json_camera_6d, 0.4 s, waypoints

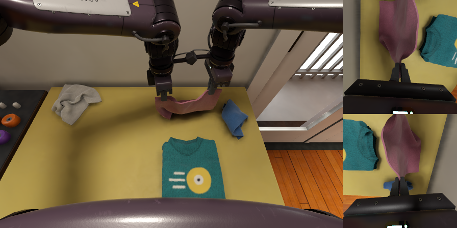R 141 -85 583, 0 55 83, -16 -82 55, 3. L -27 -62 578, 1 55 83, 14 82 -55, 4. Base. Head 0 56. Camera 1417, 0 -55 -83
{"right": {"position": [0.141, -0.085, 0.583], "rotation": [-0.988, 0.128, -0.088, -0.156, -0.823, 0.546], "gripper": 0.003}, "left": {"position": [-0.027, -0.062, 0.578], "rotation": [0.990, -0.120, 0.071, 0.139, 0.824, -0.549], "gripper": 0.004}, "base": [0.000, 0.000, 0.000], "head": [0.000, 0.979]}

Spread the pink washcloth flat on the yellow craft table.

{"right": {"position": [0.120, -0.104, 0.544], "rotation": [-0.997, 0.062, -0.044, -0.076, -0.830, 0.552], "gripper": 0.000}, "left": {"position": [-0.056, -0.096, 0.541], "rotation": [0.998, -0.060, 0.030, 0.066, 0.830, -0.554], "gripper": 0.000}, "base": [0.000, 0.000, 0.000], "head": [0.000, 0.978]}
